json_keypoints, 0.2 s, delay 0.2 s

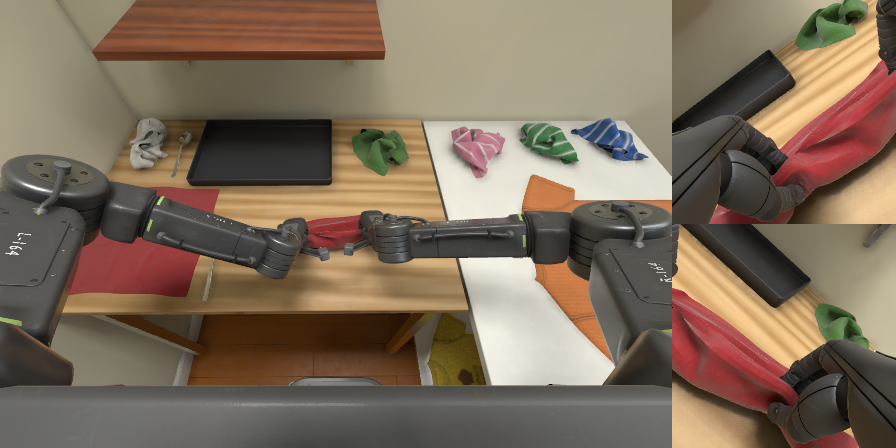R 480 -71 889, 6 8 -100, 99 9 7, 0, tips 15 38 102, 19 51 106, 4 50 105, -11 46 103, -23 46 92. L 463 75 888, 9 -13 -99, -99 -7 -8, 5, tips 14 -32 104, 17 -50 105, 3 -48 104, -10 -48 102, -23 -48 92. Base. Head 0 57. Camera 124 0 1502, 54 0 -84, 0 -100 0
{"right": {"points": [473.1, -80.1, 1007.9, 470.5, -71.8, 887.8, 490.4, -70.1, 889.2], "thumb": [14.6, 37.7, 102.0], "index": [19.1, 50.9, 105.9], "middle": [3.8, 49.8, 105.2], "ring": [-10.9, 46.1, 103.0], "little": [-23.4, 45.9, 92.0]}, "left": {"points": [452.7, 90.2, 1006.7, 451.2, 73.9, 887.2, 475.6, 75.6, 889.2], "thumb": [14.2, -31.6, 104.2], "index": [17.0, -49.6, 105.2], "middle": [3.3, -47.9, 104.3], "ring": [-10.2, -48.5, 102.2], "little": [-23.1, -48.5, 92.3]}, "base": [0.0, 0.0, 0.000], "head": [-0.001, 0.999]}

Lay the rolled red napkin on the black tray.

{"right": {"points": [492.7, -79.0, 1023.9, 479.3, -71.9, 904.5, 499.2, -70.5, 904.0], "thumb": [14.6, 51.7, 96.1], "index": [17.3, 36.2, 100.3], "middle": [4.0, 44.9, 103.1], "ring": [-10.8, 43.7, 102.2], "little": [-23.4, 44.9, 92.0]}, "left": {"points": [476.0, 91.4, 1023.5, 464.5, 74.2, 904.9, 484.4, 75.3, 904.5], "thumb": [14.5, -47.6, 98.1], "index": [17.2, -41.2, 102.2], "middle": [3.3, -45.9, 103.8], "ring": [-10.2, -46.7, 101.2], "little": [-22.8, -46.8, 91.7]}, "base": [-0.1, 0.0, 0.000]}
